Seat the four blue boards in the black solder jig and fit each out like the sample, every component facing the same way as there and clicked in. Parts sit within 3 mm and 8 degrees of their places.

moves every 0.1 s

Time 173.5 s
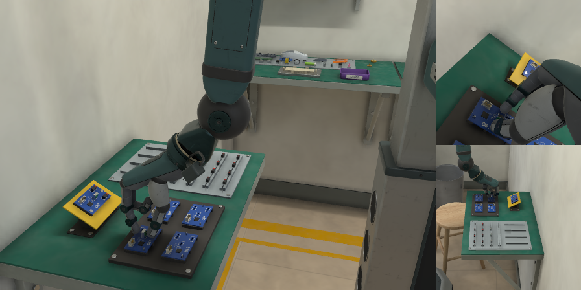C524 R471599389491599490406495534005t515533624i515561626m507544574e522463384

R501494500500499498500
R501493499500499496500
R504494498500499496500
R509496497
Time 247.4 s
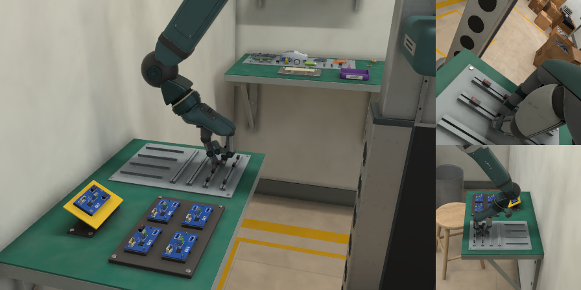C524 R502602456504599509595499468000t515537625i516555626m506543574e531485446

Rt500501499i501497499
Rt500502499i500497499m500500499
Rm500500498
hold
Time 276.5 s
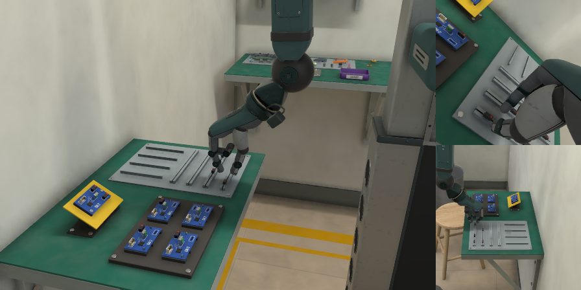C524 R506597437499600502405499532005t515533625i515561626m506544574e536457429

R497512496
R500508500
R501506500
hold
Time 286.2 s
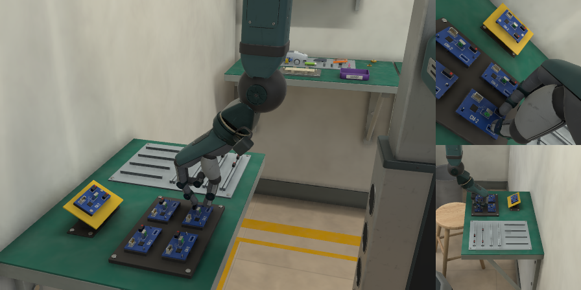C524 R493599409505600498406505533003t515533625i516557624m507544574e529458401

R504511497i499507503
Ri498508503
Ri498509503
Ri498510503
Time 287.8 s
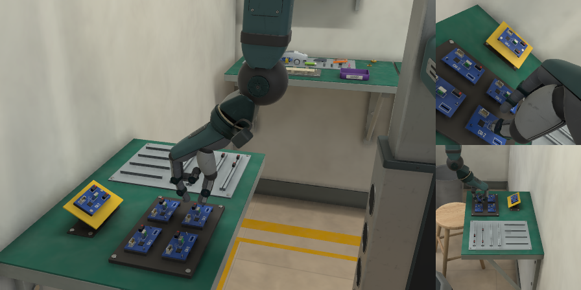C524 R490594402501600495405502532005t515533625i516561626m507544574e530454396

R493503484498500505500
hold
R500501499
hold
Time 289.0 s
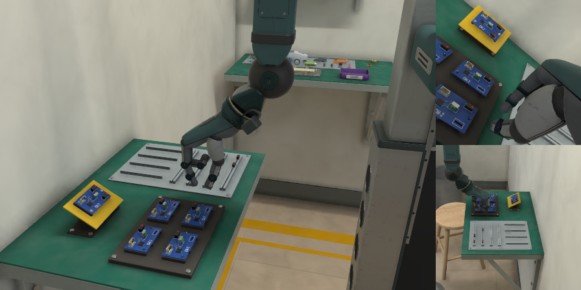C524 R495595423496600494405499532005t515533625i516561626m507544574e534455418

B440500501
B446500501
B455500500
B466500500
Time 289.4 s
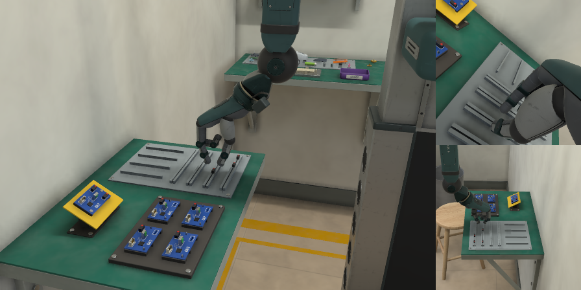C524 R500595445496600493405499532005t515533625i516561626m507544574e540455441

B481500500
hold
hold
hold
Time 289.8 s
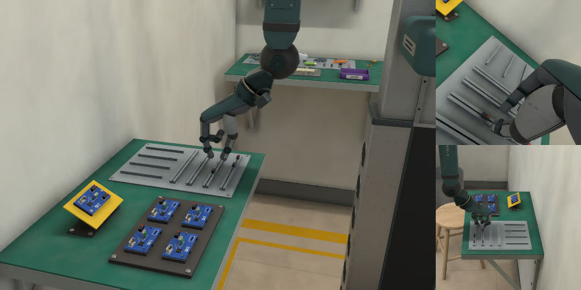C524 R501595449496600493405499532005t515533625i516561626m507544574e541455445

hold
hold
hold
hold
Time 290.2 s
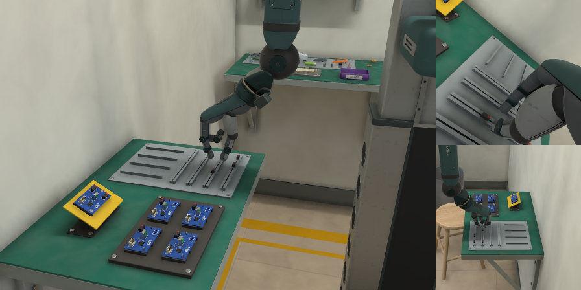C524 R501595450496600493405499532005t515533625i516561626m507544574e541455445

hold
R496507496499500500500
R493514493498500500500
R494515494
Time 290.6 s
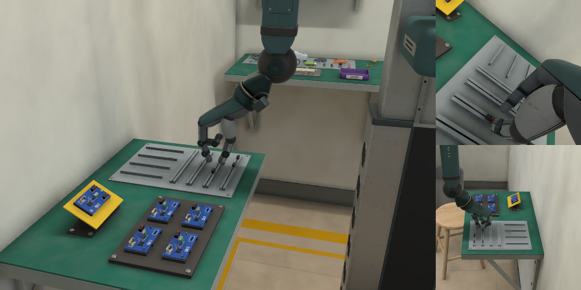C524 R500598448497600492405499532005t515533625i516561626m507544574e539458445

R498512498
R500508500
R500506500
hold
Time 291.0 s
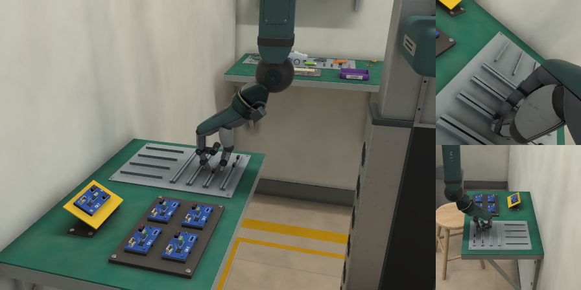C524 R499602448496600492405499532005t515533625i516561626m507544574e537462445

hold
hold
Rt500506500i500494500
hold
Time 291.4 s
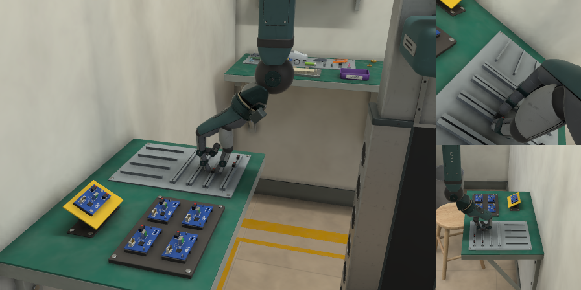C524 R499602448496600492405499532003t515534625i516560626m507544574e537462445

Rt500506500i501493500
Rt500502499i501495499
Rt500503499i500497499m500500499
Rm500500498
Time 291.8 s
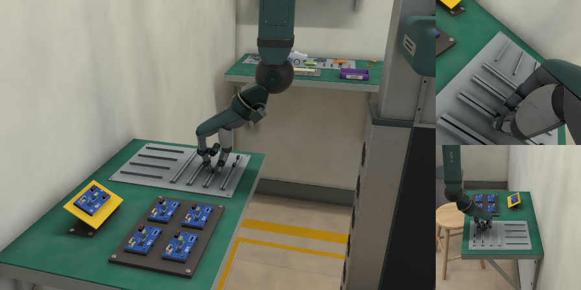C524 R499602448496600492405499532000t515537625i516555626m507544574e537462445

Ri500499499
Rm500500498
hold
hold
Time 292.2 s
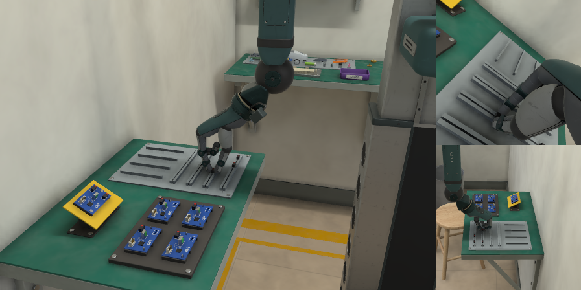C524 R499602448496600492405499532000t515537625i516555626m507544571e537462445

R500498500
R500497500
R500497500
R500495500
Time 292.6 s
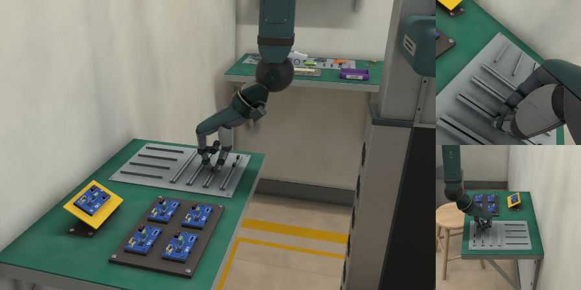C524 R499601448496600492405499532000t515537625i516555626m507544571e538461444

R500492500
R500488500
R500486500
R493487505501500504500
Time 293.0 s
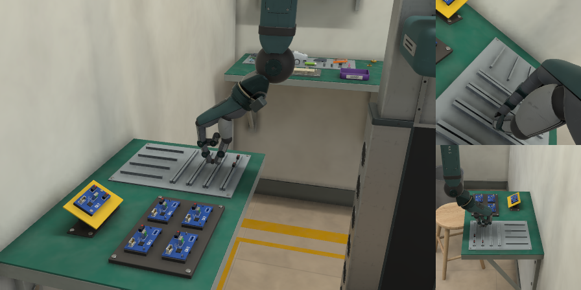C524 R499596448496600492405499532000t515537625i516555626m507544571e540457444

R481493514504500510500
R478498516504500511500
R487500509502500507500
hold
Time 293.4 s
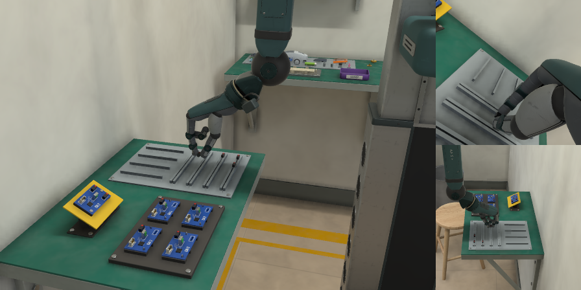C524 R492595453484599496406486532000t515537625i516555626m507544571e539459446

hold
R501501500500500500500
B503500500
R500500500 B512500500
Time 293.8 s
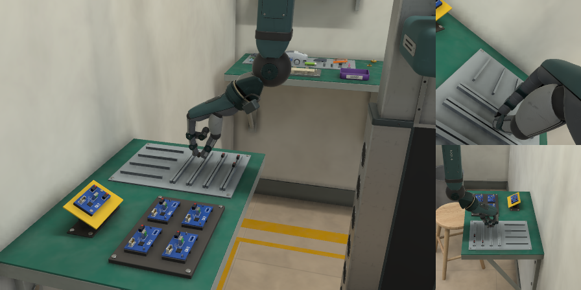C524 R492595452484599496406486532000t515537625i516555626m507544571e539460446

B525500500
B539500500
B550500500
B558500499
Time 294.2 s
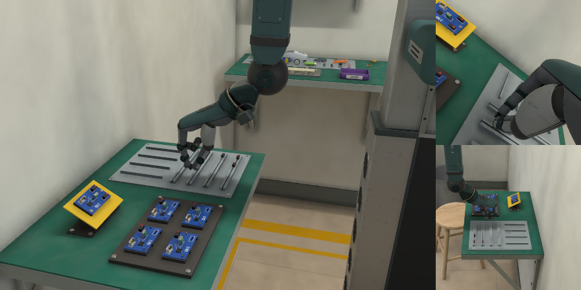C524 R488595435484599496406486532000t515537625i516555626m507544571e535460432

B563500499
B565500499
B564500500
B559500500
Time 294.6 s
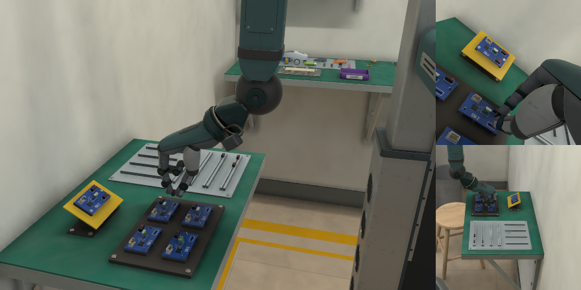C524 R481595409484599497406486532000t515537625i516555626m507544571e529460406

B552500500
B542500499
B530500500
B516500500
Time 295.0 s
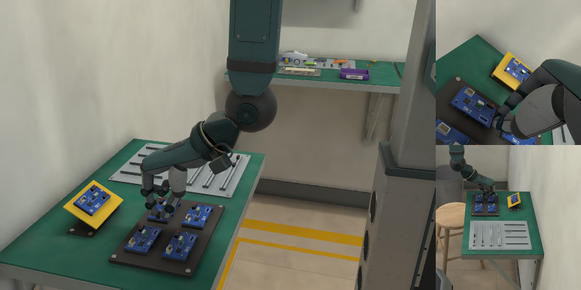C524 R477595394484599497406486532000t515537625i516555626m507544571e525460388

hold
hold
hold
hold
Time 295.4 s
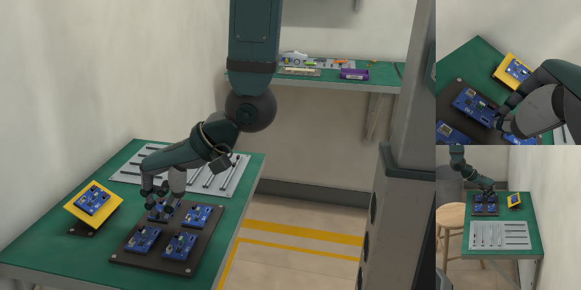C524 R477595394484599497406486533000t515537625i516555626m507544571e524460387

hold
hold
hold
hold
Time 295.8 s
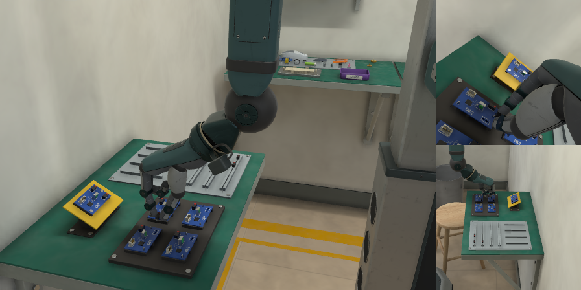C524 R477595394484599497406486532000t515537625i516555626m507544571e524460387

R498506497499500500500
R496511495498500501500
R496511495
R498507498
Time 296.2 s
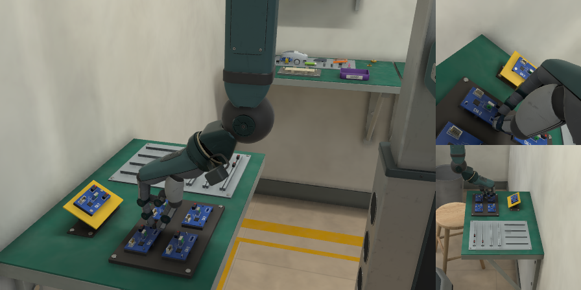C524 R476598392483598495407486533000t515537625i516555626m507544571e522463386

R500504500
R500502500
hold
R500501500
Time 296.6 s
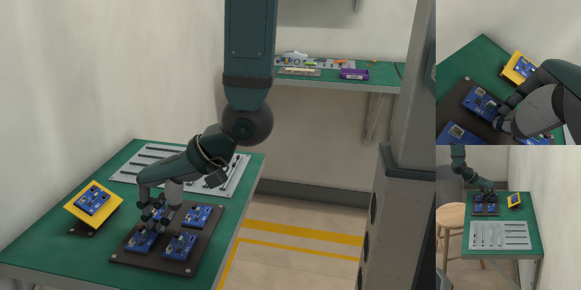C524 R476599392483598495407486533000t515537625i516555626m507544571e522464386

hold
hold
hold
R501501500499501500500
R501502500
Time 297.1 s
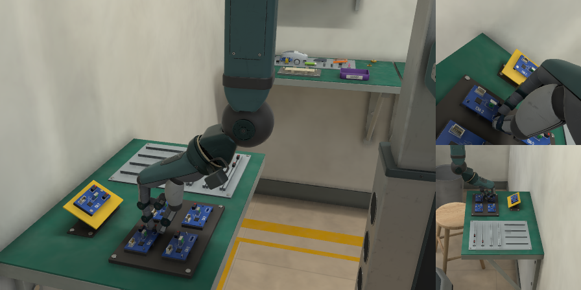C524 R476600392483598495407486533000t515537625i516555626m507544571e522464386

R500503500500500500500
R500502500
R500501500
hold
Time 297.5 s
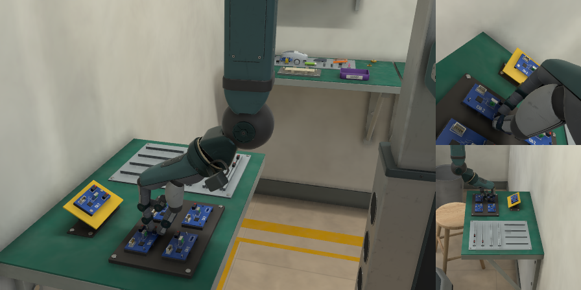C524 R476600392483598495407486533000t515537625i516555626m507544571e521465387

hold
Rt501501500i500499500
Rt499500500i500500501
Rt500498500i500502500
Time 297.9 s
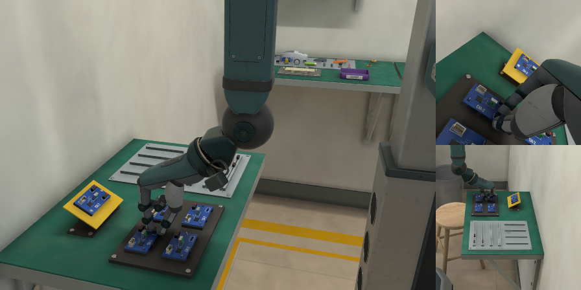C524 R476600392483598495407486533000t515537625i516557627m507544571e521465387

Rt500495500i500504499
Rt500495500
Ri499504500
Rt500499500m500500502
hold
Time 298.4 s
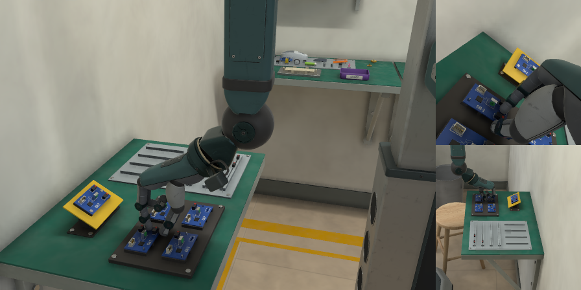C524 R476600392483598495407486533005t515532625i515561626m507544572e521465387

hold
Rm500500501
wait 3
R501499500
R501497500
R501495500
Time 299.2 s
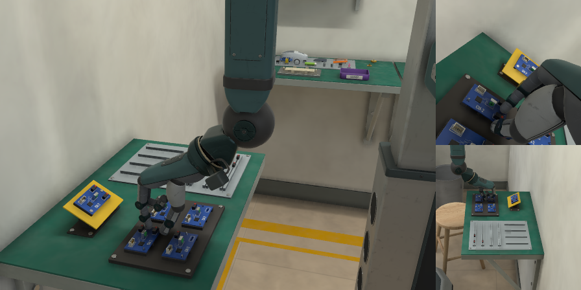C524 R476600392483598495407486533005t515532625i515561626m507544574e522465387

R500494500499500496500
R499494500498499488500
R501495498498499487500
R506497496499499492500
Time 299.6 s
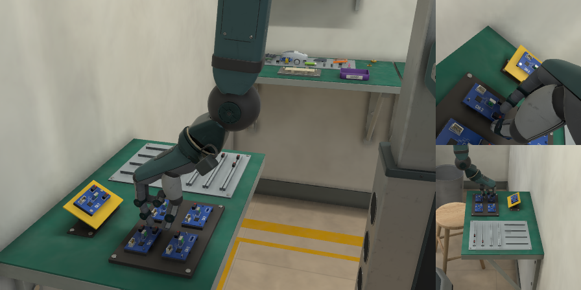C524 R477598391496600492406499533005t515532625i515561626m507544574e524460386

R507499496
hold
hold
hold
R501503499
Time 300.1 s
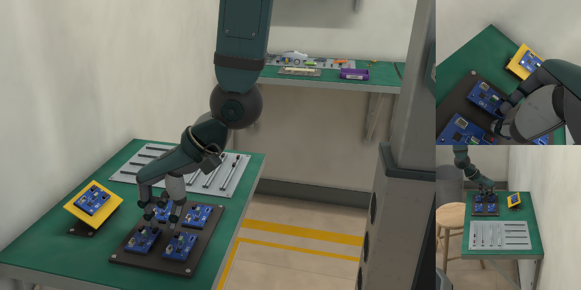C524 R479598391497600492405500532005t515532625i515561626m507544574e524459385

R501506499
R501507499
R501509499
R502511499
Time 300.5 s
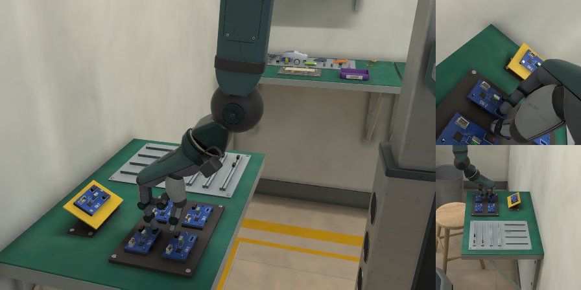C524 R478598391496600492405499532005t515532625i516560625m507544574e524460386

R502512500500500499500i500501500
R503512499
R503512497
Ri499504502
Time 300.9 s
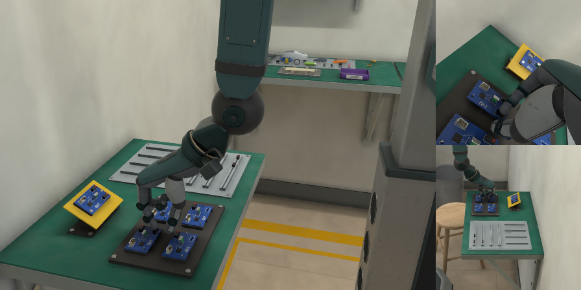C524 R478599391495600493405498532004t515532625i516558624m507544574e523461386

hold
hold
Ri499505502
R503511497
R503506498i499506502
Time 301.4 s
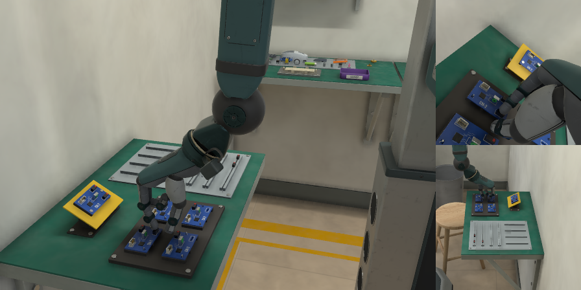C524 R478599391495600493405498532004t515532625i516559625m507544574e523461386

R502499498
R501495499i499506501
R500490499
R501485500i500498499
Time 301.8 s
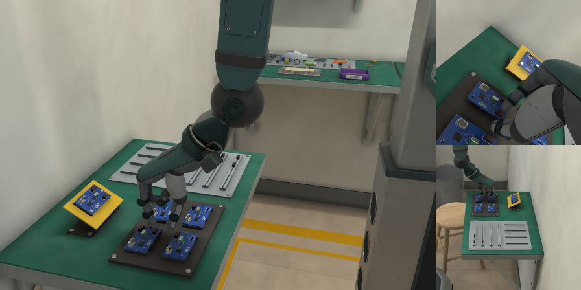C524 R479596390497600492405500532007t515532625i515565627m507544574e525458385

R503485499
R516493498i500497499
R530501496
R538505495i500499500
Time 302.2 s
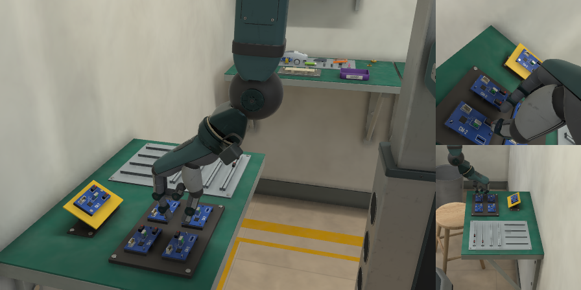C524 R487594389497600493405500532005t515532625i515561625m507544574e527454385

R537505495501500501500
R524504497
R509502499
hold
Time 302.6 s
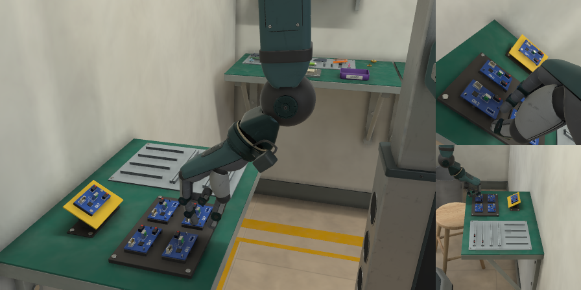C524 R495595388496600493405498532005t515532625i515561626m507544574e527455386

R500500500
B499500500
B494500500
B483500500
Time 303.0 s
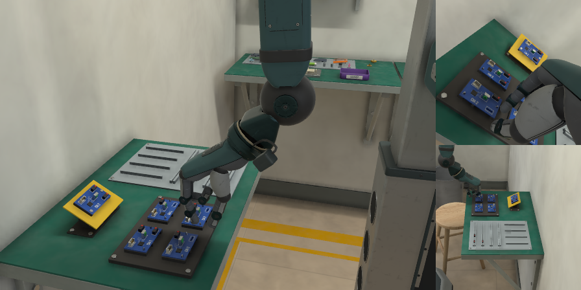C524 R496595389496600494405499532005t515532625i515561626m507544574e527455387

B470500500
B458500499
B448500499
B441500499
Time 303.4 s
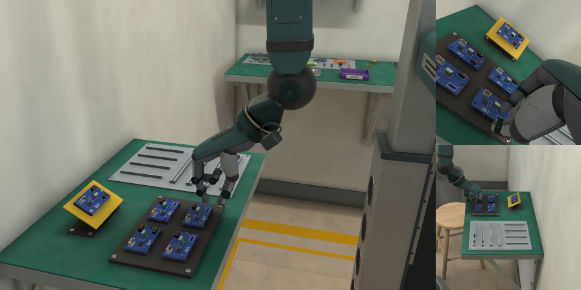C524 R500595408496600494405499532005t515532625i515561626m507544574e531455402

B436500499
B433500499
B433500499
B436500499
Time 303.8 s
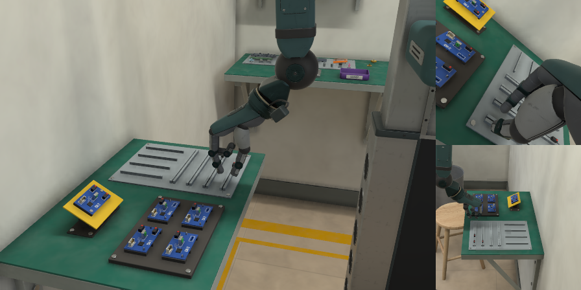C524 R507595435496600493406499533005t515532625i515561626m507544574e538455429

B441500499
B448500499
B457500500
B468500500
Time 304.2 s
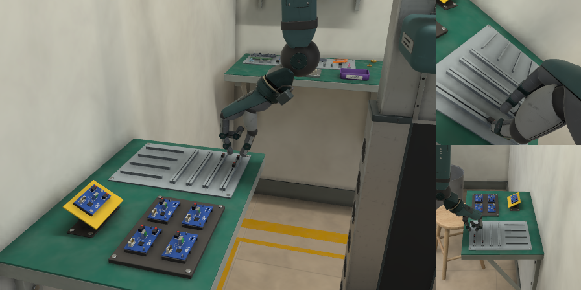C524 R512595454496600493406499533005t515532625i515561626m507544574e543455451

B481500500
hold
hold
hold
